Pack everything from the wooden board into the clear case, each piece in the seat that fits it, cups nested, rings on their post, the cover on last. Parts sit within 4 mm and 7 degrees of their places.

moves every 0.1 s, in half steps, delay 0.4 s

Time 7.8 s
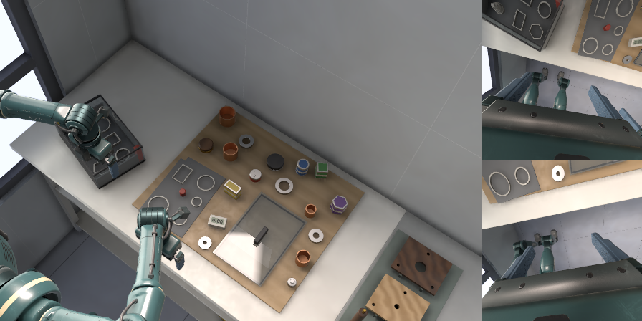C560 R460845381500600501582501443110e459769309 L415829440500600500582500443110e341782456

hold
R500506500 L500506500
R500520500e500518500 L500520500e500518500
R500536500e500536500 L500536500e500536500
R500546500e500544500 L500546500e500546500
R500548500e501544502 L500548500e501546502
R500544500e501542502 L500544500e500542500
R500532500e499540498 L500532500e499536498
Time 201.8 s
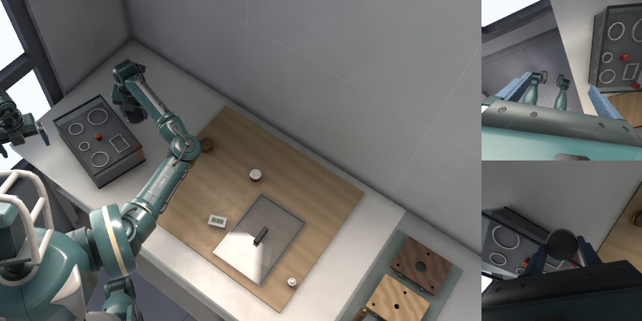C560 R426866508500600501600500493058e473827450 L357843461500600500593500536110e303796409

R424526517
R453548512
R481554506501502502500
R494542502
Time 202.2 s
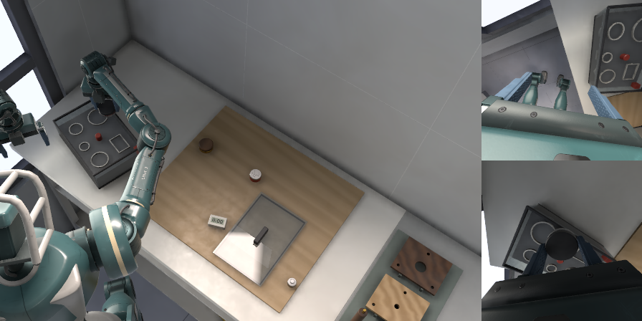C560 R400864514500600501600500491058e452825458 L357843461500600500593500536110e303796409

R500522500
hold
hold
hold
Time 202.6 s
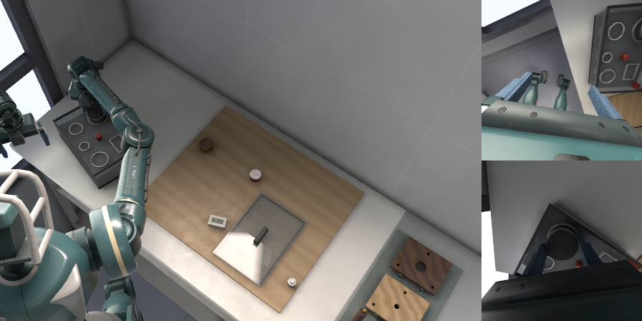C560 R390874516500600501600500490058e439827459 L357843461500600500593500536110e303796409

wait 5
R502498499
R504498499
hold
R502502499
R500504500
R500506500
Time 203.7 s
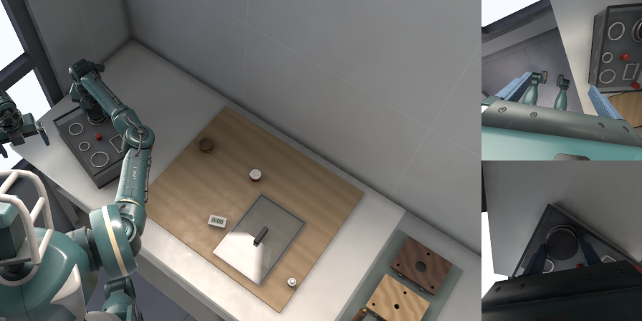C560 R390876516499600501600501490058e440829459 L357843461500600500593500536110e303796409

R499506498
R500508500
R500508500
R498508501
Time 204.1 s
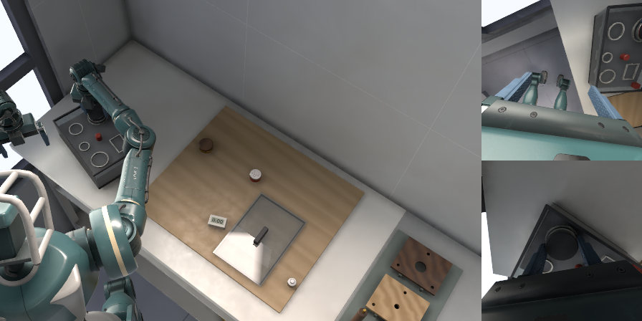C560 R391876516499600501600501490058e440829458 L357843461500600500593500536110e303796409

R500504500
R500502500
hold
hold
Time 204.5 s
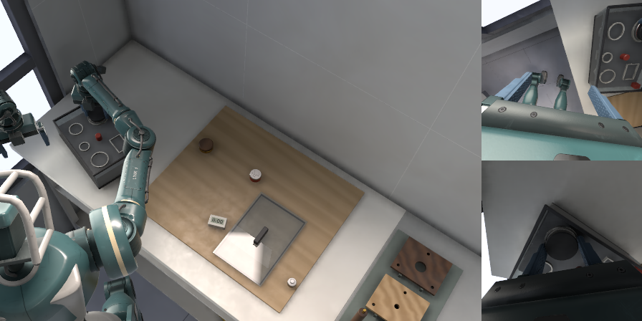C560 R391878516499600501600501490058e440830458 L357843461500600500593500536110e303796409

R500502500500500500510
R500502500500500500506
hold
hold
hold
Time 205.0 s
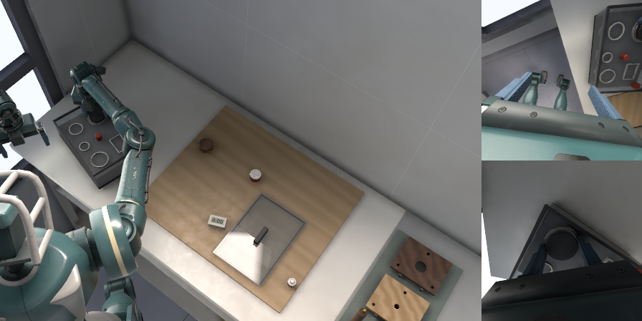C560 R391879516500600501600500490058e440830458 L357843461500600500593500536110e303796409

hold
hold
hold
R500502500
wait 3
R500486500
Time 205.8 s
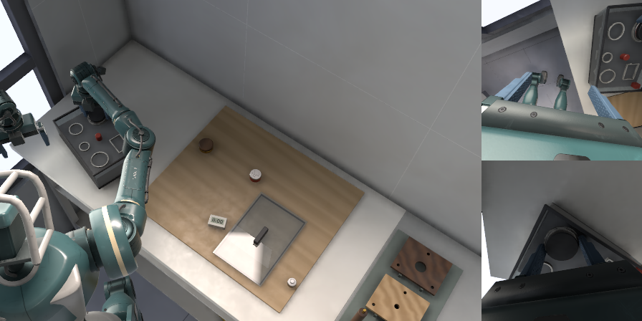C560 R391879516500600501600500490064e440830458 L357843461500600500593500536110e303796409

R502470499
R506448498
R518436496
R551450489
R587474481e587494490
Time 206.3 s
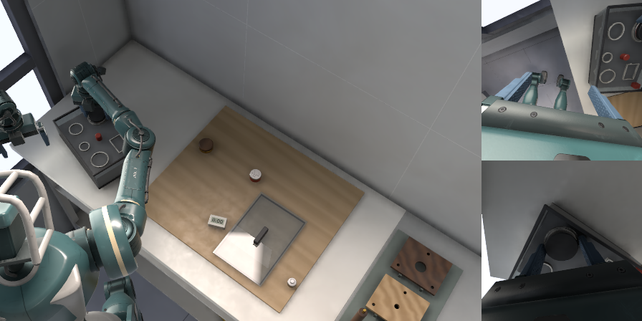C560 R391878516500600501600500490064e440830458 L357843461500600500593500536110e303796409

R604494476e601502481
R602504476e596510472
R604510476e590510467
R602510478e586504460
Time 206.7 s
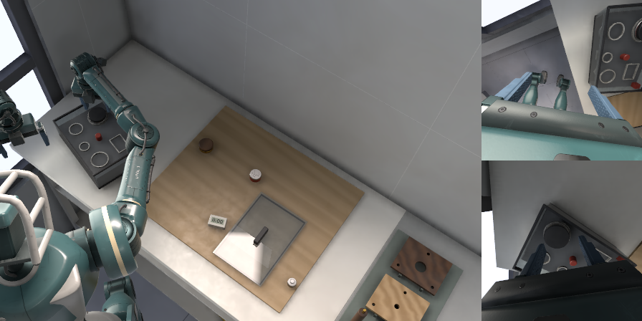C560 R396867515500600501600500491064e446826458 L357843461500600500593500536110e303796409

R606510477
R604510476
R604510477
R602510478
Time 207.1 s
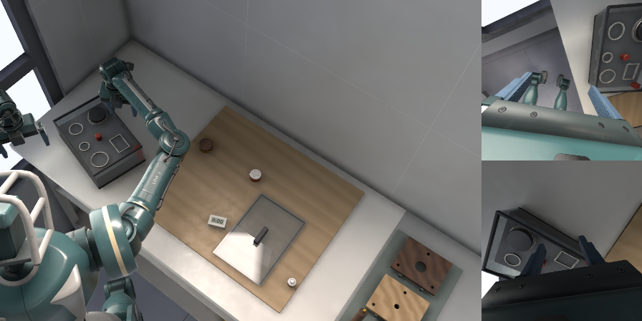C560 R419867510500600501600500490064e467827453 L357843461500600500593500536110e303796409

R604510476
R606510475
R602510478
R602514478
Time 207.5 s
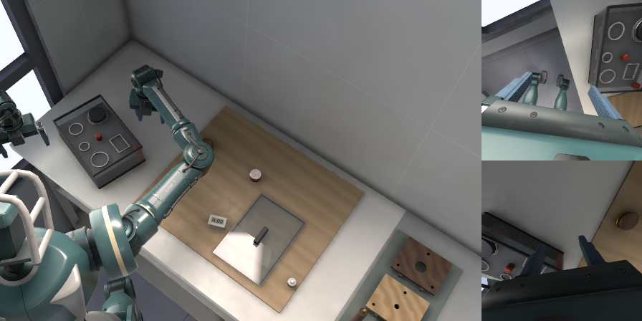C560 R442869506500600501600500490064e484827443 L357843461500600500593500536110e303796409

R596522478
R588530481
R557534487
R525534494
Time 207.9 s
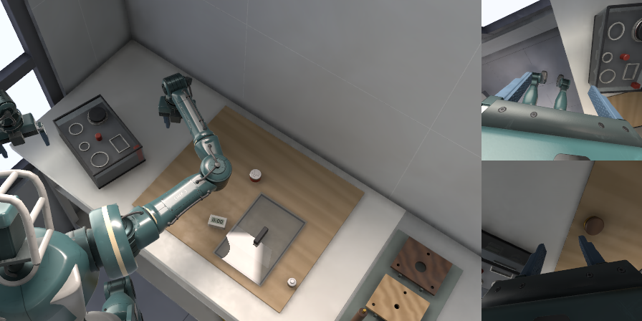C560 R464872501500600501600500491064e496826432 L357843461500600500593500536110e303796409

R506522498
hold
hold
hold
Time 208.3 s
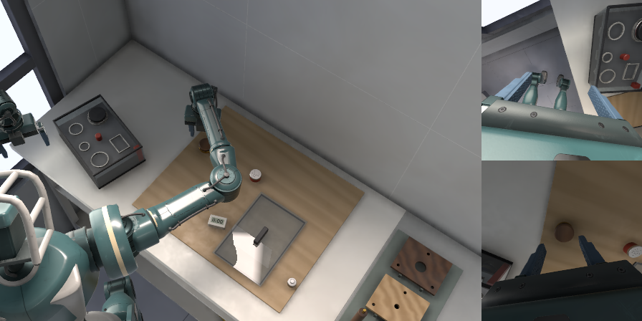C560 R482878497499600500600501490064e502824424 L357843461500600500593500536110e303796409

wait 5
R500510500
R500520500
R501534502
R501540502
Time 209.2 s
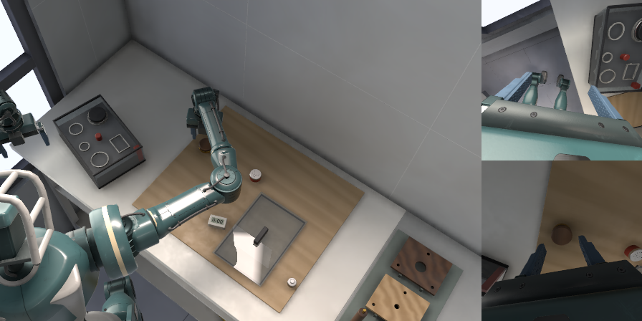C560 R483881497500600500600500490064e502824423 L357843461500600500593500536110e303796409

R500536500
R500528500
R500522500
R500518500
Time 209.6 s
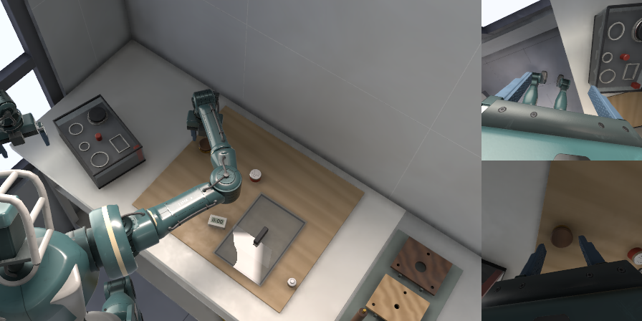C560 R483885497500600500600500491064e502825424 L357843461500600500593500536110e303796409

hold
R500502500
R500500500500500500480
hold
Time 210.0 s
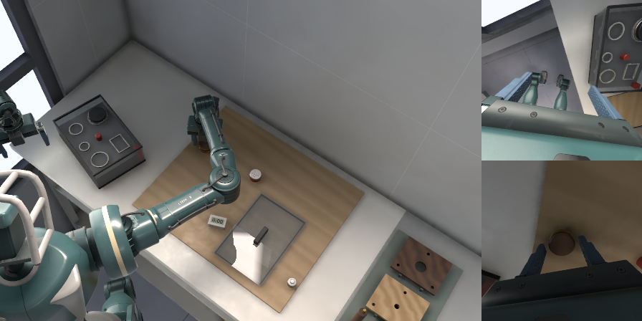C560 R482892497499600500600501491064e502827424 L357843461500600500593500536110e303796409

hold
hold
hold
hold
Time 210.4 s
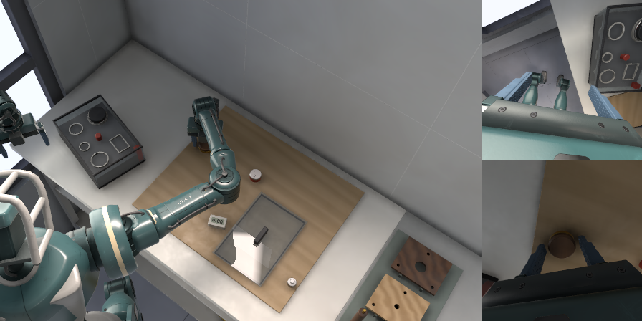C560 R482893497499600500600501491064e502827424 L357843461500600500593500536110e303796409

R500482500
R496464499
R471444495
R443436488
R418442483
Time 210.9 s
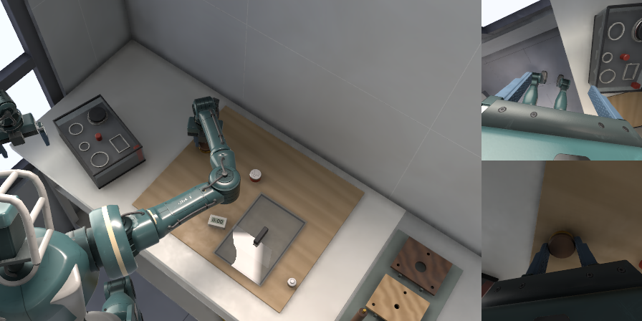C560 R482893497499600500600501491049e502827424 L357843461500600500593500536110e303796409

R403454480e491494516
R396462480e483498525
R396466478e480502528
R396468478
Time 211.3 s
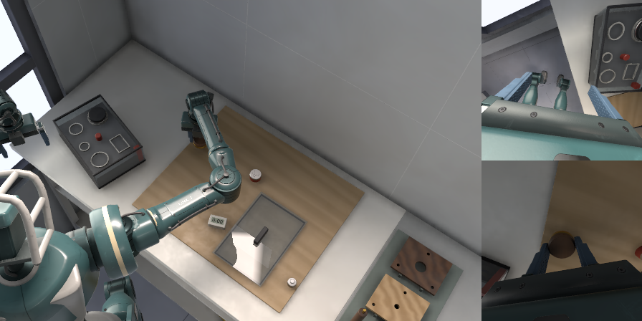C560 R476882496500600501600500490049e502825424 L357843461500600500593500536110e303796409

R396468478
R396468478
R398468479
R401472481
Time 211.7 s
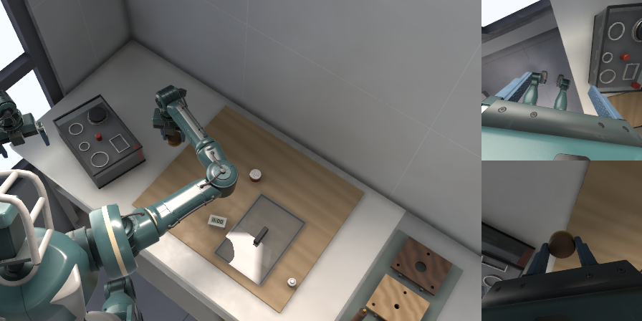C560 R455873491500600501600500490049e499825428 L357843461500600500593500536110e303796409

R405482481
R434502486
R468518492e485500511
R491516497e500500500
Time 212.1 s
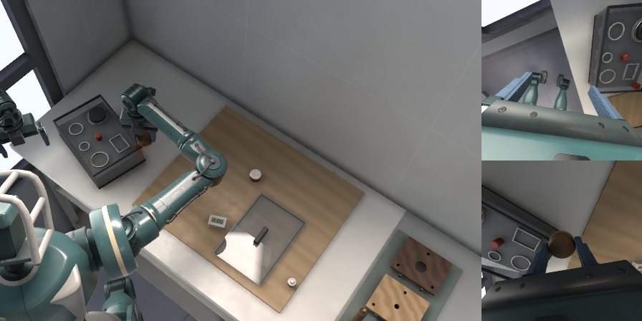C560 R433866486500600501600500490049e490827438 L357843461500600500593500536110e303796409

R498504501
hold
hold
hold
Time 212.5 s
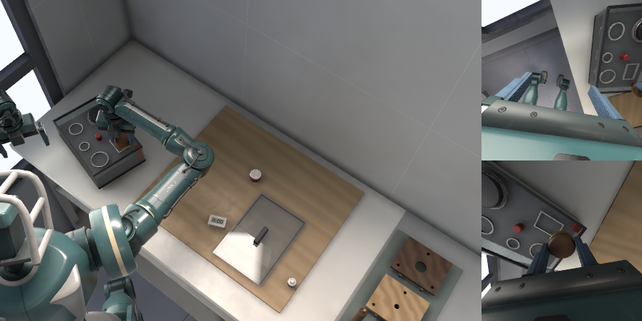C560 R418866483500600501600500490049e482828444 L357843461500600500593500536110e303796409

B500505500
B499512500
B499520500
B499526500
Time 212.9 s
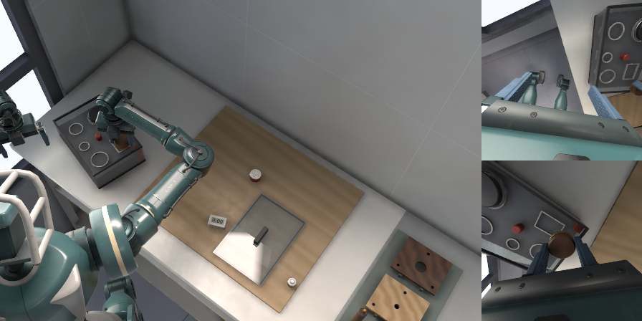C560 R418866483500600501600500490049e482828444 L357843461500600500593500536110e303796409

B499530500
B499530500
B499527500
B499521500
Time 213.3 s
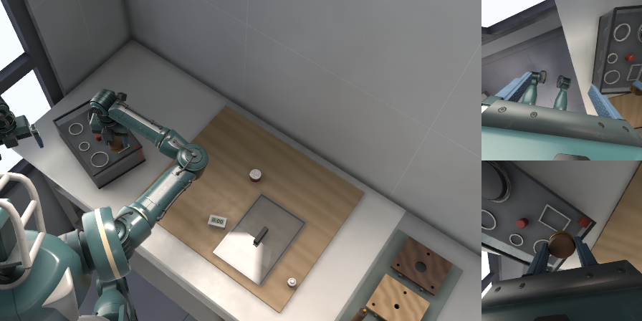C560 R412867480500600501600501490049e478828442 L351843458500600500593500536110e298796407

B499513500
hold
hold
hold
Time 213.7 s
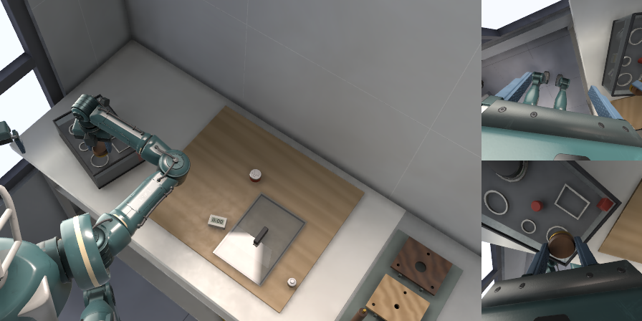C560 R401866475500600501600500490049e466828437 L339843454500600500593500536110e287796402

hold
hold
hold
hold
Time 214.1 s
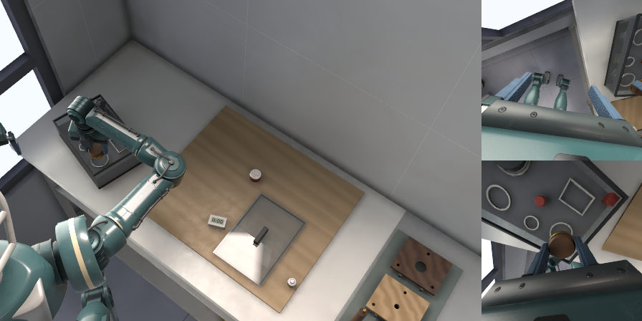C560 R399867474500600501600500490049e463828436 L338843453500600500593500536110e283796401

R498490501
hold
R497520499
R497552499
R500554500
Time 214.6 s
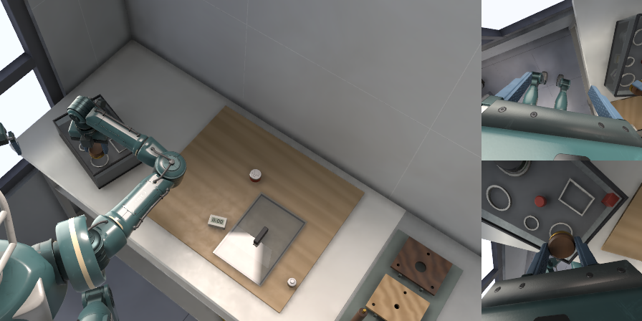C560 R399867474500600501600500490049e463828436 L338843453500600500593500536110e284796401

R500538500
R500518500
hold
hold
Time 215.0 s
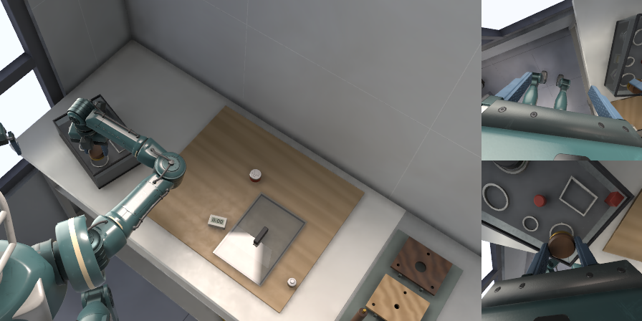C560 R398871474500600501600500490049e463830436 L338843453500600500593500536110e284796401

hold
hold
hold
hold
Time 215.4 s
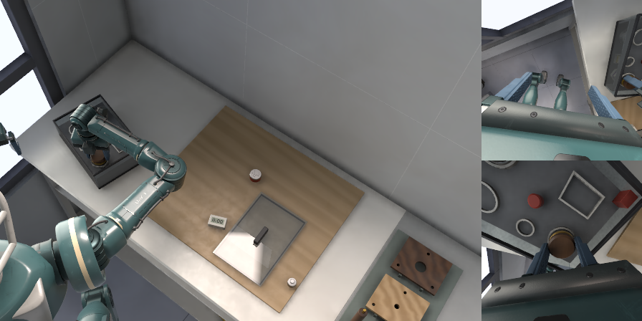C560 R398876474500600501600501490049e464831435 L338843453500600500593500536110e284796401

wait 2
R500500500
R500504500
R500508500
R500508500
R500508500
R500510500
R500508500
hold
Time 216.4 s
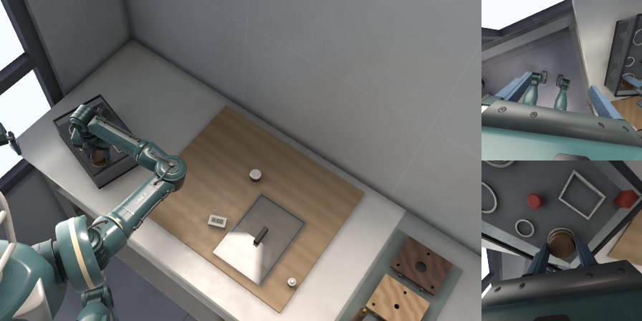C560 R398877474499600501600501490049e464832435 L338843453500600500593500536110e284796401

hold
R500502500500500500510
R500502500500500500506
hold
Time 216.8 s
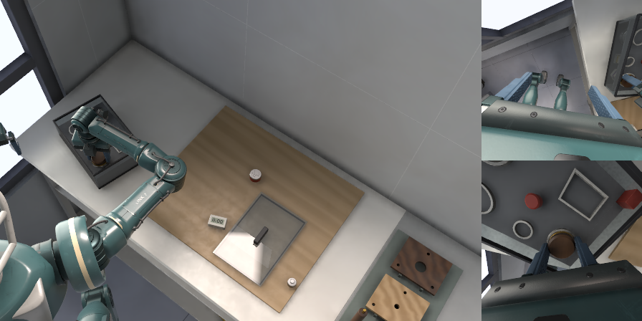C560 R398879474499600501600501490049e464832435 L338843453500600500593500536110e284796401

hold
hold
hold
R500486500
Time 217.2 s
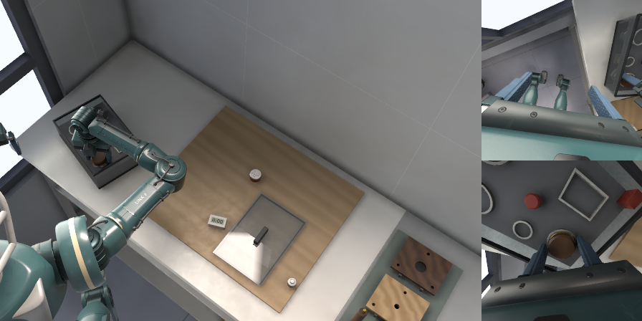C560 R398879474499600501600501490057e464832435 L338843453500600500593500536110e284796401

R500468500
R503440501
R511422501
R543428496
R578446495
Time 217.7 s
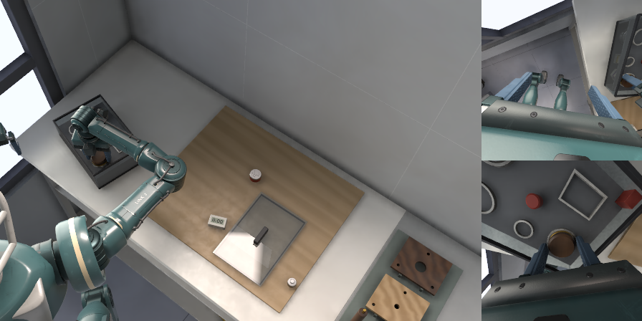C560 R398877474499600501600501490055e464832435 L338843453500600500593500536110e284796401

R601472493
R607492493
R612504494
R614506493
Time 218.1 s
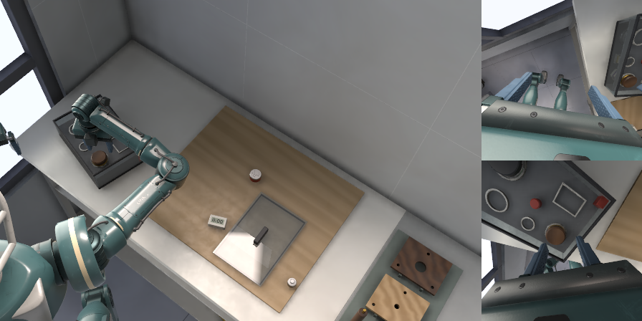C560 R405863474500600501600500490055e466827434 L338843453500600500593500536110e284796401

R614506493
R610504495
R607506493
R609506493
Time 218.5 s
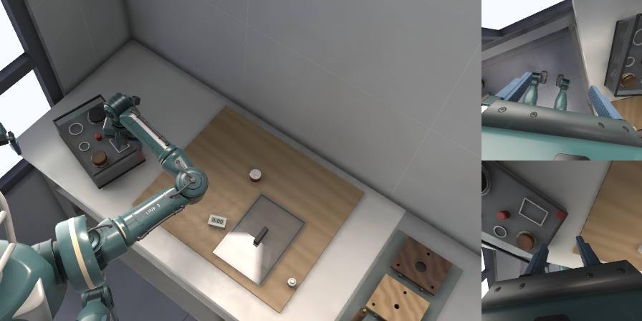C560 R429861473500600501600500490055e479824421 L338843453500600500593500536110e284796401

R610506495
R612504494
R611506492
R611506492e511496471
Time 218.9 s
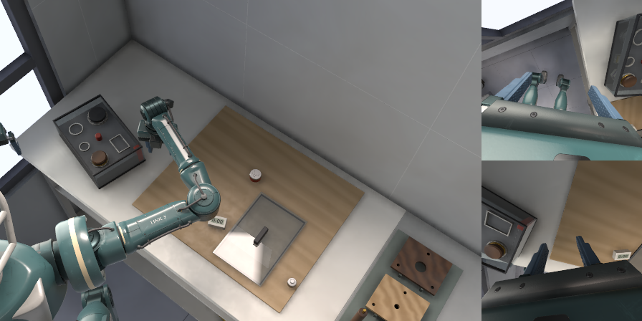C560 R453863472500600500600500491055e488819407 L338843453500600500593500536110e284796401

R609506493
R610504495
R612506494
R610506495
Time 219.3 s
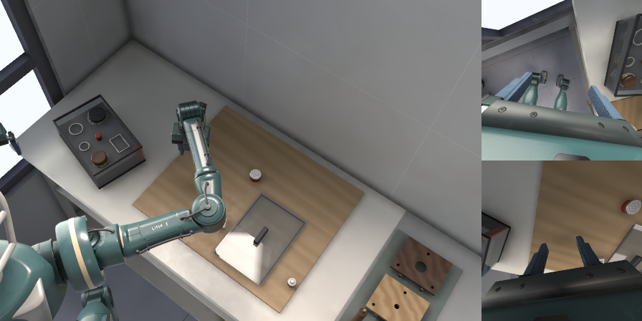C560 R477864471500600500600500490055e492815397 L338843453500600500593500536110e284796401

R610512495
R604522495
R585546497
R561566499
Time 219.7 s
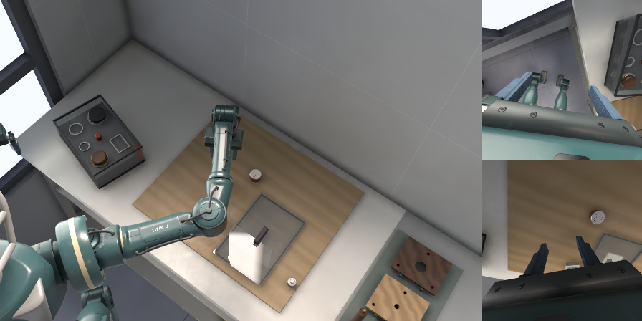C560 R501865470499600500600501490055e493815395 L338843453500600500593500536110e284796401

R532564500
R509548501
R500526500
R498508501
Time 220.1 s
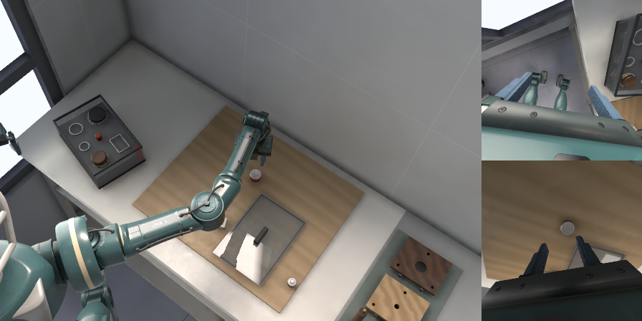C560 R522873469499600499600501490055e491817400 L338843453500600500593500536110e284796401

hold
hold
hold
hold
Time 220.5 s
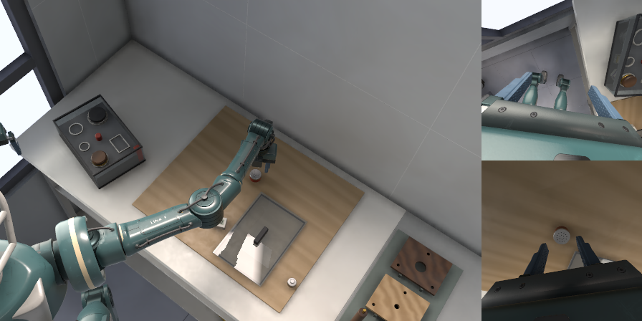C560 R524882469499600499600501491055e490819403 L338843453500600500593500536110e284796401

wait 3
R500508500
R502520499
R502534499
R500540500
R500536500
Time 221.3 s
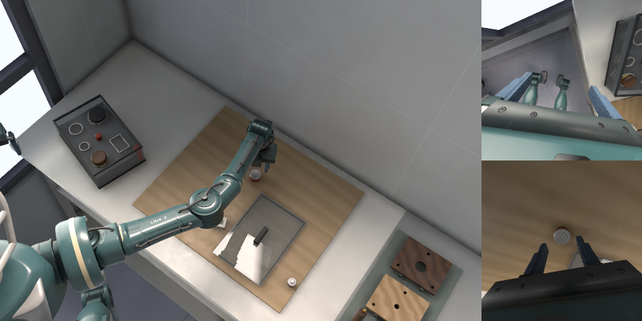C560 R524882469499600500600501491055e490819402 L338843453500600500593500536110e284796401

R501528502
R500522500
R500516500
hold
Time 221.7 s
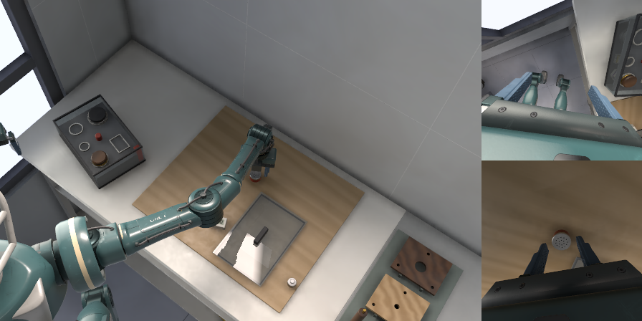C560 R524889469499600499600501491055e490820404 L338843453500600500593500536110e284796401

R500502500
R500500500500500500479
hold
hold
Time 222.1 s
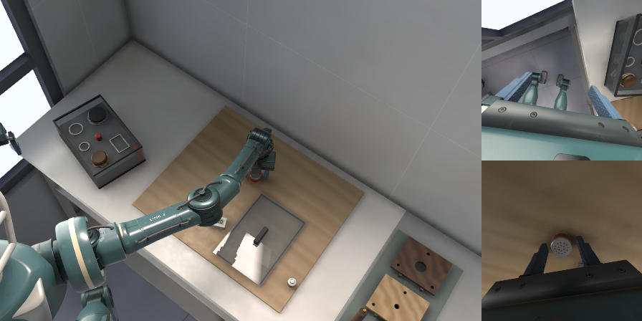C560 R524894469499600499600501491055e489821405 L338843453500600500593500536110e284796401

hold
hold
hold
hold
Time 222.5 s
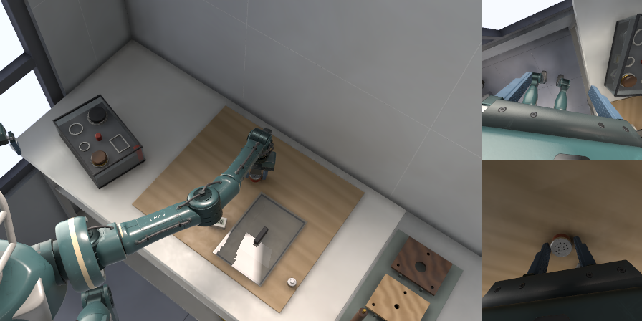C560 R524894469499600499600501490046e489821405 L338843453500600500593500536110e284796401

hold
R500484500
R496464501
R479442505
R455430511
R428442518
R406462523
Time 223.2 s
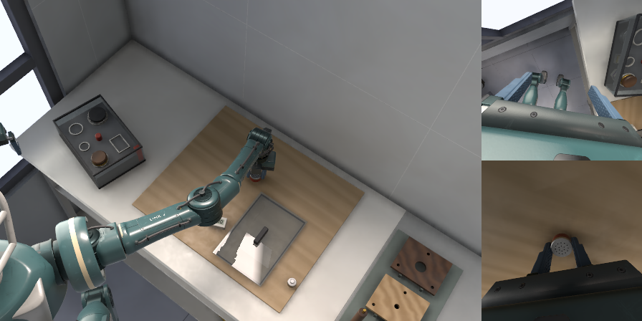C560 R524894469499600499600501491037e489821405 L338843453500600500593500536110e284796401

R397478526
R393484526
R393486526
R395488527
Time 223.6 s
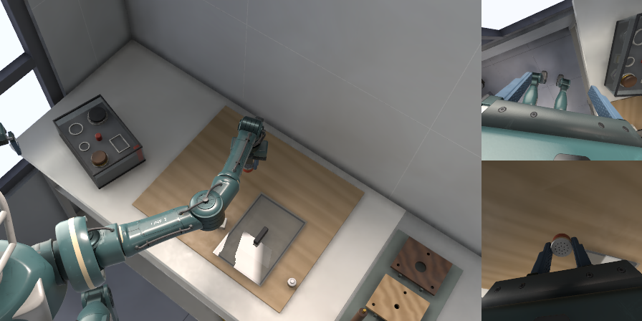C560 R517880471499600500600501490037e491817400 L338843453500600500593500536110e284796401

R395488527
R393486528
R393486526
R394486525
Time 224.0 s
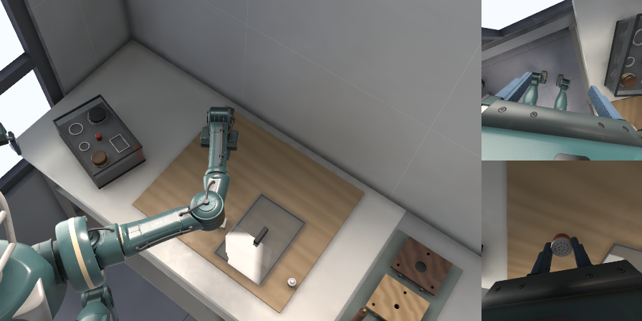C560 R492875476500600500600500490037e491817400 L338843453500600500593500536110e284796401

R395486527
R393488528e468510555
R394488525
R393484526
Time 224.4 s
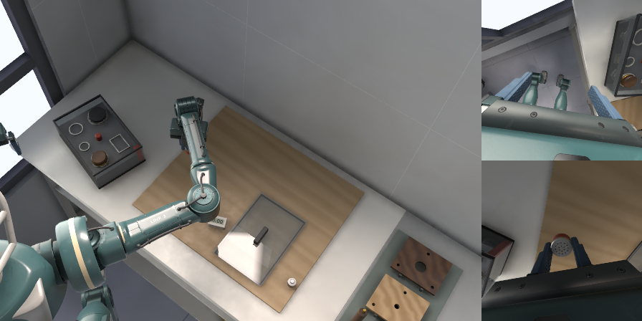C560 R469871482500600500600500490037e488820408 L338843453500600500593500536110e284796401

R393486526
R395488527
R397488526
R393486528
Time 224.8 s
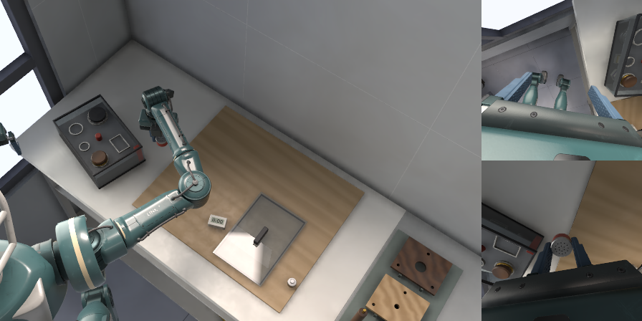C560 R446868487500600501600500490037e480823420 L338843453500600500593500536110e284796401

R395486527
R394486525
R393488526
R395490527e413490538
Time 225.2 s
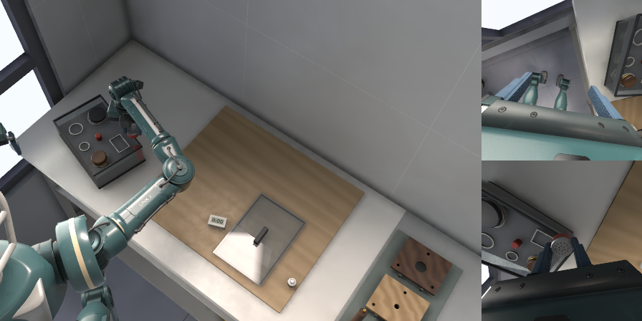C560 R422865493500600501600500490037e467826433 L338843453500600500593500536110e284796401

R395498527e410488533
R399512526e408494527
R420544519e429510515
R446566514
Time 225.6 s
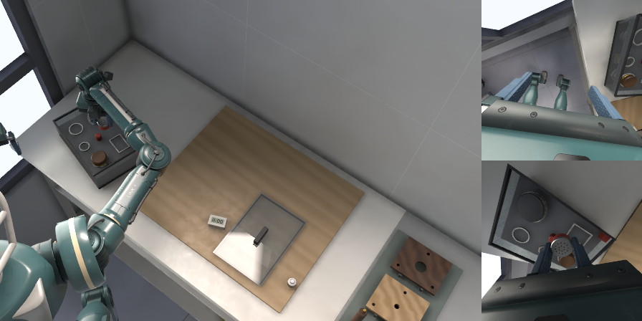C560 R402862497500600501600500490037e450826444 L338843453500600500593500536110e284796401

R475566506
R492548503
R500526500
R502508499
